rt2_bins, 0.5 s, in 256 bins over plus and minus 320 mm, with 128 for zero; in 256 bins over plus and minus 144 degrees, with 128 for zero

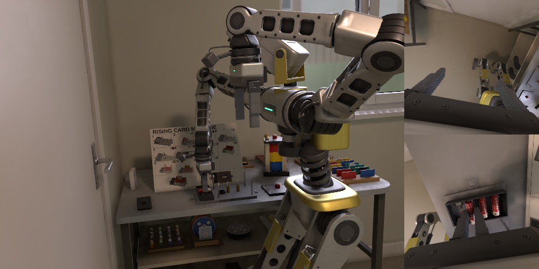R 296 -288 807, 0 0 -100, 1 -100 0, 13. L 269 301 1179, 0 0 -100, 0 -100 0, 110. Base. Camera 471 1040 1293, -13 -97 -19, -99 14 -6

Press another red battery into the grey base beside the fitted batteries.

0 128 128 123 128 128 128 255 128 128 128 128 128 128 0 128 128 128
